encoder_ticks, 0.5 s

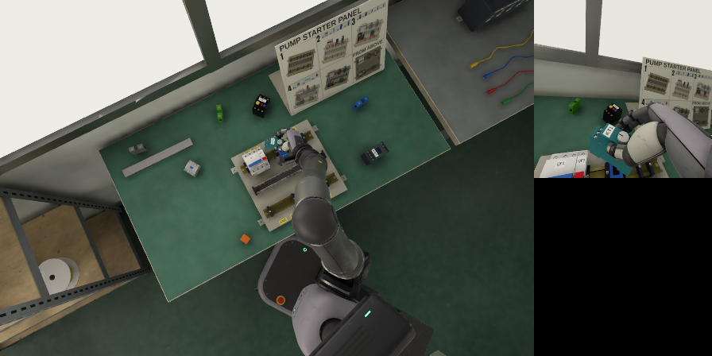R joints 151 4 -49 134 -41 37 90, 397 -414 181, 54 20 -82, 35 -94 0, 17, tips 12 23 104, 19 53 105, 5 53 105, -8 36 47. Torso joints 806. Base. Camera 297 -139 1204, 7 -15 -99, -89 -45 0
3762,2091,1490,3572,1587,2464,3075,17,12,23,104,19,53,105,5,53,105,-8,36,47,806,0,0,2048

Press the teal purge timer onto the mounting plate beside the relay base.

3596,1964,1482,3547,2010,2241,3210,2,14,42,98,18,43,102,5,43,101,-8,36,47,806,0,0,2048
